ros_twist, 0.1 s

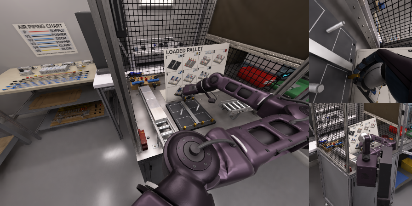R 164 -579 47, 18 -38 -91, 93 36 4, 5, tips 12 29 104, 21 47 106, 5 48 105, -8 35 49, -18 34 44. Base. Head -60 43. Camera 90 -75 449, 36 -63 -68, -87 -50 0

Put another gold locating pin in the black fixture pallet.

twist: {linear: {x: -0.003, y: 0.002, z: -0.009}, angular: {x: 0.00, y: 0.00, z: 0.00}}
gripper: {position: 0.000}
thumb: {thumb_x: 0.000, thumb_y: 0.000, thumb_z: 0.000}
index: {index_x: 0.000, index_y: 0.000, index_z: 0.000}
middle: {middle_x: 0.000, middle_y: 0.000, middle_z: 0.000}
ring: {ring_x: 0.000, ring_y: 0.000, ring_z: 0.000}
little: {little_x: 0.000, little_y: 0.000, little_z: 0.000}
cmd_vel: {linear: {x: 0.000, y: 0.000}, angular: {z: 0.00}}
head: {pan: 0.00, tilt: 0.00}
